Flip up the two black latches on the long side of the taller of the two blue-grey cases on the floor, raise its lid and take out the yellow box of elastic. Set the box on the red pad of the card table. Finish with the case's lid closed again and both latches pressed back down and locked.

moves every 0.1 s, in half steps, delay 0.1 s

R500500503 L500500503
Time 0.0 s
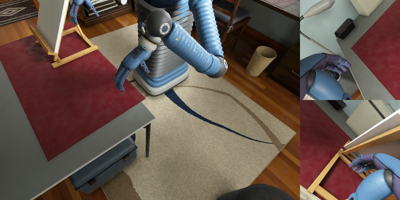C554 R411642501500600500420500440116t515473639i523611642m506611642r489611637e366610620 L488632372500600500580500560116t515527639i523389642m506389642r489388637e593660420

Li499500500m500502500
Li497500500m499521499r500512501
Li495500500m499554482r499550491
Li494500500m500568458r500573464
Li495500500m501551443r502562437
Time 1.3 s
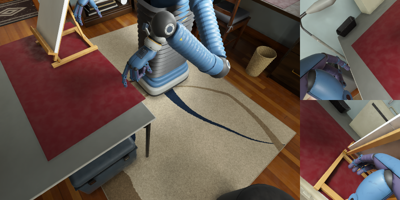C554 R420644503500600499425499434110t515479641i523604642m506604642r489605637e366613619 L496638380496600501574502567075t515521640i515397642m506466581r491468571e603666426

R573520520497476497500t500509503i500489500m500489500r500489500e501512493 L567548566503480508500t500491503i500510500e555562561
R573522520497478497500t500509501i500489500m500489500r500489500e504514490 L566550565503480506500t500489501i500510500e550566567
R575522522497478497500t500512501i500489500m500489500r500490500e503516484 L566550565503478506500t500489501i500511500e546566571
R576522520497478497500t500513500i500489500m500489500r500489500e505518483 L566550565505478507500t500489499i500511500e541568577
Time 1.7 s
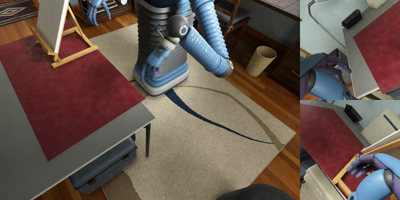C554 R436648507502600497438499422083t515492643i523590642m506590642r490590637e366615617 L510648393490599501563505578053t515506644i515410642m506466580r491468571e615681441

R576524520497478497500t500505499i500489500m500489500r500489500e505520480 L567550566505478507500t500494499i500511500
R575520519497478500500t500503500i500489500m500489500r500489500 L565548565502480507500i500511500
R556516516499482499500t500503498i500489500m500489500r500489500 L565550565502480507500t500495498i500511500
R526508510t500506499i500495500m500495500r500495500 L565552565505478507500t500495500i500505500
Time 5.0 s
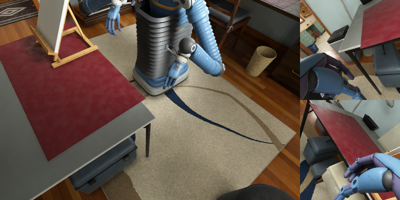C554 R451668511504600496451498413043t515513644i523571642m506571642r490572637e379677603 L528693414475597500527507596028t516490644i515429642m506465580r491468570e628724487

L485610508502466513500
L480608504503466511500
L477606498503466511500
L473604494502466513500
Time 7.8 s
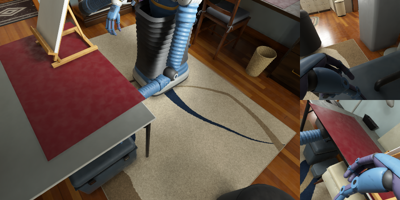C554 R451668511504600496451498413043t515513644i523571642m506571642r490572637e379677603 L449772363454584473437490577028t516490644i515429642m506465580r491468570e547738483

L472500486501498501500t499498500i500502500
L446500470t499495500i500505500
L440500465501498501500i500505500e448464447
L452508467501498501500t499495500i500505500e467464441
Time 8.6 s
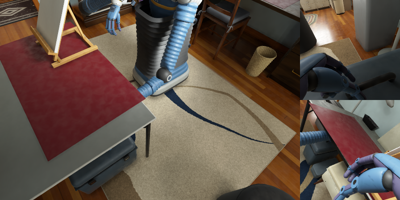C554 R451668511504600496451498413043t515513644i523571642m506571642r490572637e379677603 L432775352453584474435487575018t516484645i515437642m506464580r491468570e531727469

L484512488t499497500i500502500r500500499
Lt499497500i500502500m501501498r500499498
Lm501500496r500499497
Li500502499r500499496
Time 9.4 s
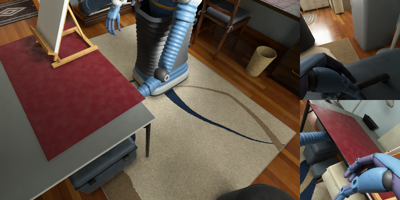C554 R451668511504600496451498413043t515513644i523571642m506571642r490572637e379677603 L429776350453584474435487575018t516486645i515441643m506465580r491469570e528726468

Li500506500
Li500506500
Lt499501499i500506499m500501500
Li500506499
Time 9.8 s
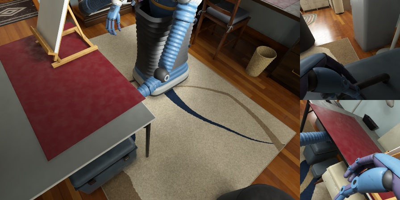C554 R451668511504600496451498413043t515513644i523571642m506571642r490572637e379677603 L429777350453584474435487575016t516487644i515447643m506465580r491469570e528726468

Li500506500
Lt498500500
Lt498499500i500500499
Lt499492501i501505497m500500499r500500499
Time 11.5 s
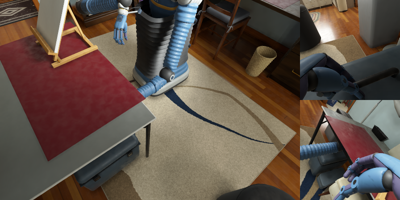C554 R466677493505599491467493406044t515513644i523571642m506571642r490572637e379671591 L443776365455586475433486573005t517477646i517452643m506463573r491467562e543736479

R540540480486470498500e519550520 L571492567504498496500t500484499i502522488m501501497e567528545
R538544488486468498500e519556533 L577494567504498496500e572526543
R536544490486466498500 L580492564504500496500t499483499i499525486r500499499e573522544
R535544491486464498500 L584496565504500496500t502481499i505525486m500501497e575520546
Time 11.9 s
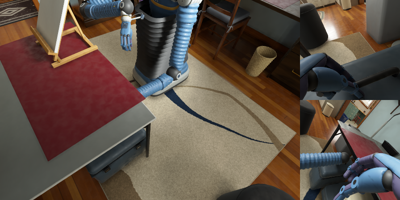C554 R474685489509598483490484402044t515513644i523571642m506571642r490572637e383681596 L459776379458588477432486572004t516477645i514452643m507463572r491466562e558742490

R535544491486466498500 L587496565505500494500e576516544
R536546492484466497500 L588494566505500494500t502479499i505527485r500500499e576514544
R538544491483466498500 L588494566505500494500t502478499i505527484m500500497e576510544
R536544490484466499500 L588496564507500493500t503477498i506528483r500499498e576506544
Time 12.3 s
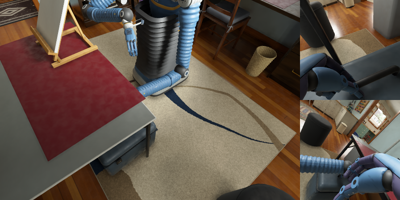C554 R483694486515596476515473405044t515513644i523571642m506571642r490572637e384686602 L477776393461590480432486572003t516475646i515452643m506463571r491466560e575745500

R533540490486468498500 L590496562505502491500t502476498i505529483e576502544
R520528496491480498500 L588494564504502493500t502475498i505530482m501500497e576500547
R507510501 L587496565505500494500e576496547
L588496563505500494500t503474497i506531480r499500499e575492546
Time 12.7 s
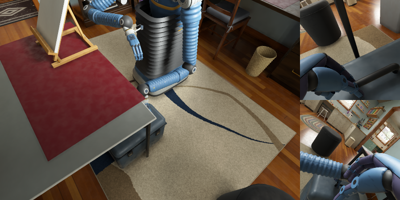C554 R487700484520594472529467410044t515512644i523571642m506571642r490572637e384687604 L495776406465592484432487572002t516474646i515451643m507463571r491465559e591745511

L588496563507500493500e573490547
L587496562505500491500e572488546
L585496561507500490500e569484543
L584496559509500490500e566480541
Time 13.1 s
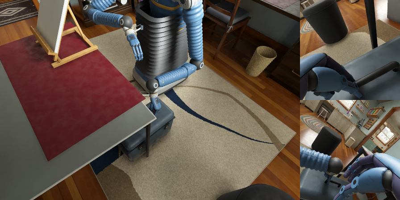C554 R487700484520594472529467410044t515512644i523571642m506571642r490572637e384688604 L513776419470594487432488572003t515476645i515452643m507462570r490465558e607742521

L582496558509500490500e563478538
L581496554509500487500e560478535
L579496553511500485500e557478530
L578496551511500485500e555476528
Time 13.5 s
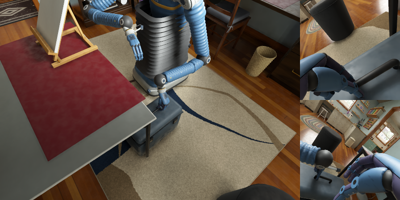C554 R487700484520594472528467410044t515512644i523571642m506571642r490572637e384687604 L530776431477597493431489572003t515476645i515452643m507462570r490465558e621737530

L572496549511500488500t505473498i506531482m500500497e551476527
L547496532508500491500
L520496513
L506492503
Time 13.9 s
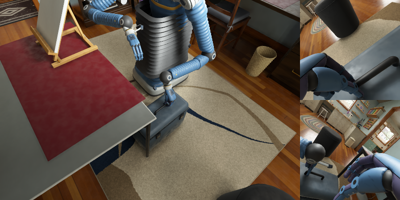C554 R487700484520594472528467410044t515512644i523571642m506571642r490572637e384687604 L539776438483598498431490572003t515475646i515452643m506462570r490465558e628733534

hold
L503492500
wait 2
R501500501 Lt507474497i506531481
hold
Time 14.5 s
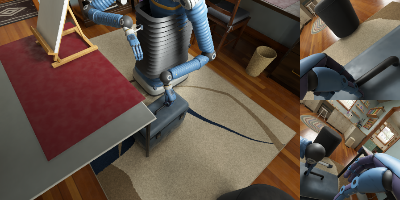C554 R488700484520594472528467410044t515512644i523571642m506571642r490572637e384687604 L540776438483599498431489572003t515475646i515451643m506462570r490465558e628734534

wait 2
L503498500t503487500i502517492m500500498
R501502501 L503500500t500499500i500501500m500500499
R503504500 L503502500t500501500i500499500m500500499
L503498500m500500499
R501504499 L504478493501502499500i500499499m500500499
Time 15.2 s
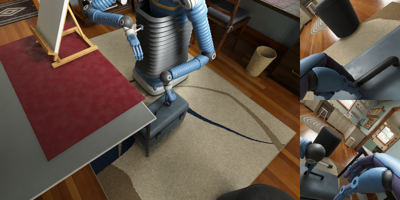C554 R488700484520594472528467410044t515512644i523571642m506571642r490572637e385688603 L540776438483599498431490572007t516478645i515450644m506462570r490465558e628734534

R501506499500498500500 L503456484500506500500t499500500
R510518495499496501500 L507452477500512503500t500504500i501497498m500501500r500500501e521488465
R519532491499494501500 L511466473500518506500t499510500i500490499m500503504r501502506e535478461
R525544485500492503500 L514480467500524506500t499513499i500484500m500501503
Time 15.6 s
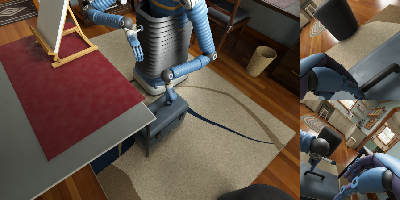C554 R489703483520594472530467411044t515512644i523571642m506571642r490572637e386689602 L541768434482598499436489576009t516479645i516447643m506463570r490465558e633731528

R526548483499492504500 L514486464499528507500t499514498i500484500m501503506r500502507
R526548483497492503500 L518492462498532509500t499513498i500487500m501501506r500502506
R526548483499492501500 L519498464499536510500t500512498i500489500m500502505r500502506
R527546482499492501500 L518500462499536510500t499507499m500501504
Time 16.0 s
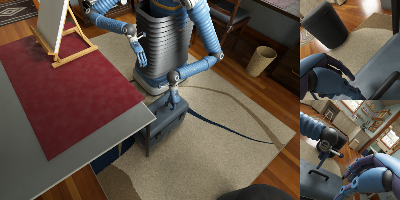C554 R495713479520594473536468413044t515512644i523571642m506571642r490572637e390693598 L544766426477597504455486588034t516496644i515428643m507465577r491468567e644723522

R526548480499492504500 L518500459499534510500t500502499m500500503e556448456
R526548483499492504500 L519498461499534510500t500499500
R526548483499492501500 L519498461499536510500t500497500
R526548483499492501500 L518500462499536510500
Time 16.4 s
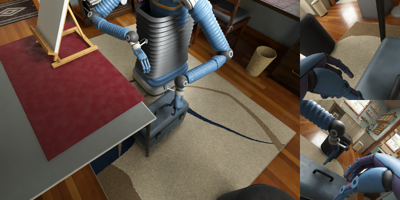C554 R500723475519595474542468415044t515512644i523571642m506571642r490572637e394697594 L548765418473596511480484597041t516500643i515423643m507465580r491469570e655712513

R526548480497492503500e517506472 L518500462499534510500t499497500
R526546480497494503500e517506469 L515502462499534510500t499497500
R525548482500494503500e517508472 L514508464498534511500t499497500
R527548482500492503500e520508472 L514512467496534513500
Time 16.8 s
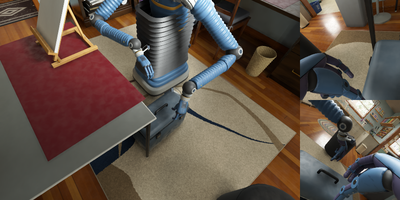C554 R506733470519595474547468418044t515512644i523571642m506571642r490572637e398699589 L551766410470594518507483598037t516496643i515423643m507465580r491469570e664700502

R526548483497492503500e520506472 L511514470496532513500
R526546483497492503500e520506472 L509518473498532514500
R526548483499492501500 L507522474498532517500
R526546480499492501500 L506524473497532519500
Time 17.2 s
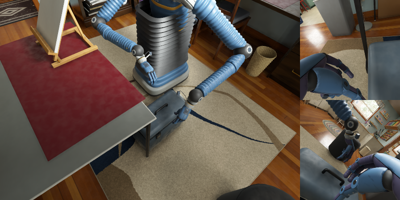C554 R512743466518595475553469421044t515512644i523571642m506571642r490572637e402701583 L553769404466591524533487594036t516495644i515423643m507465580r491469570e669685489

R526546483499492501500 L506528476497532516500
R515530489 L507526474497530516500e491458432
L507526474497530516500e478518480
R500500503499500501500 L506524476497530516500e467566513
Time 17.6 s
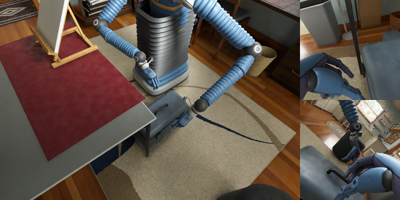C554 R516751463519595475557469424044t515512644i523571642m506571642r490572637e405702580 L554775398462587531555494584036t516495644i515423643m507465580r491469570e668678477

L502522474497532519500e456584519
L503528476497534519500
L502524477495532517500
L502514486498520511500
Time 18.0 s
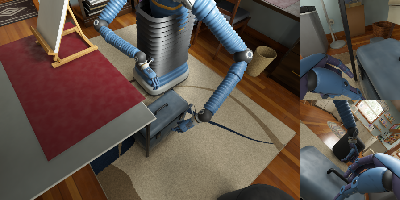C554 R516751463518595475557469424044t515512644i523571642m506571642r490572637e405702580 L554780393459583538573504568036t516495644i515423643m507465580r491469570e658695480

L500506494499508504500
L500500500
hold
hold
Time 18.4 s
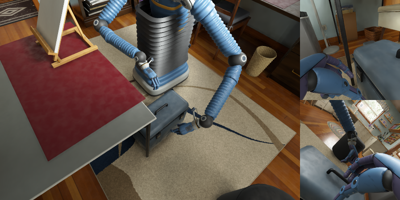C554 R515751463518595475557469424044t515512644i523571642m506571642r490572637e405702580 L555781392459582540577507564036t516495644i515423643m507465580r491469570e656697479

hold
hold
R500502500 L503500500
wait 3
L473510494490498491500
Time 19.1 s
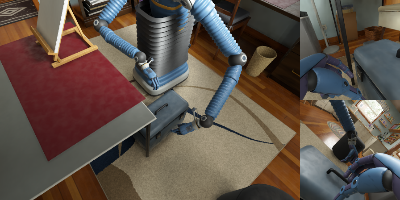C554 R515751463518595475557469424044t515512644i523571642m506571642r490572637e406702580 L555781392459582540577507564036t516495644i515423643m507465580r491469570e656697479

L446520489478496483500
L433524488473496479500
L434524486473496479500e486470441
L436524488475496480500
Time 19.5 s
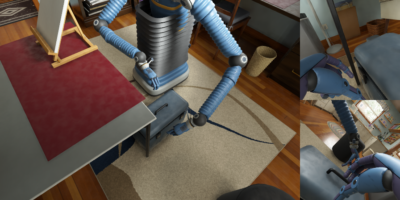C554 R515751463518595475557469424044t515512644i523571642m506571642r490572637e406702580 L544786388469591527576507564036t516495644i515423643m507465580r491469570e654693470

L439524490476496481500
L446524494479496484500
L450524495480496487500
L456526501484498488500
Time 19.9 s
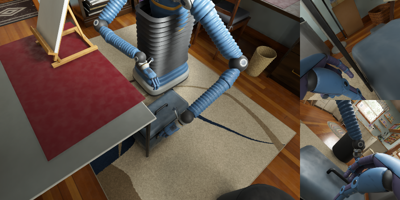C554 R515751463518595475557469424044t515512644i523571642m506571642r490572637e406702580 L533792385480597511575508565036t516495644i515423643m507465580r491469570e647695465

L463524502487498491500
L475526507
R501500501 L485528513
L492516509
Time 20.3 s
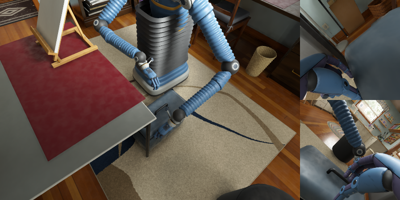C554 R515751463518595475557469424044t515512644i523571642m506571642r490572637e406702580 L526798386485599504575508566036t516495644i515423643m507465580r491469570e641704469

hold
L500502503
Lt500499500
Lt500499500i500503499
Lt501500500i499506499
Lt501500500
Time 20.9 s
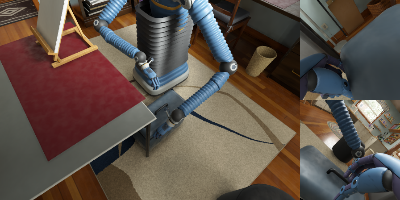C554 R516751463518595475557469424044t515512644i523571642m506571642r490572637e406702580 L525799386485599504575508566035t515495643i515424642m507465580r491469570e641705469

Lt501500500i500504500
Li500504500
Lt500494501i501505499
Lt501481503i502516496m500501497r500499497
Lt501469502i503527491m500500496r500500496
L500502503499500499500t502466501i503530489m500500496r500500496
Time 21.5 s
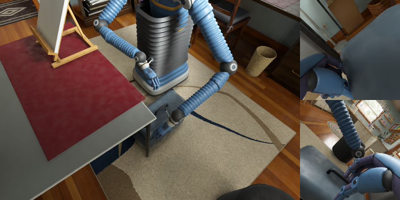C554 R516751463518595475557469424044t515512644i523571642m506571642r490572637e406702580 L525799386485599504575508566030t514492644i515430642m506465579r491468568e641705469

L499502504496500496500t502467500i503531488m500500496r500499496
L497502503493500493500m500500496r500499496
L497502503490500491500m500500496
L497502503487500488500m500500496r500499497
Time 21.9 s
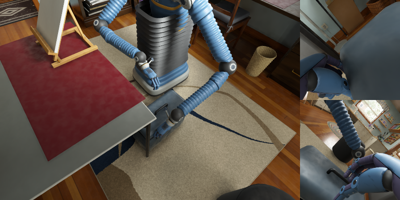C554 R516751463518595475557469424044t515512644i523571642m506571642r490572637e406702580 L526799386489599500575508565028t514490644i516430642m506464575r491467563e640708472

L500502503485500489500m500500496r500499497
L499502501484500488500
L499504501482500484500t503469501i501531489m501500496r500499497
L500506503482500484500
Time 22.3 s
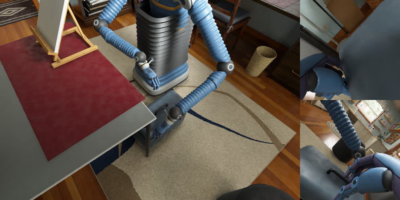C554 R516751463518595475557469424044t515512644i523571642m506571642r490572637e406702580 L526798386495600492576509565028t515489645i517430642m506464571r491467560e638712477

L501506501482500484500m501499496r500498498
L503506500485500487500
L508510494494500495500
L514514488504500504500t506471500m500501497
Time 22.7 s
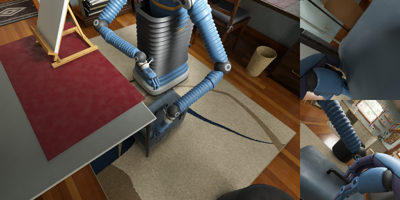C554 R516751463518595475557469424044t515512644i523571642m506571642r490572637e406702580 L527799385502599485577508564027t513488645i515430642m507462568r491464558e637714479

L519520479513500512500i503532488
L521524476519498517500
L522530479525498520500
L520534481525498520500
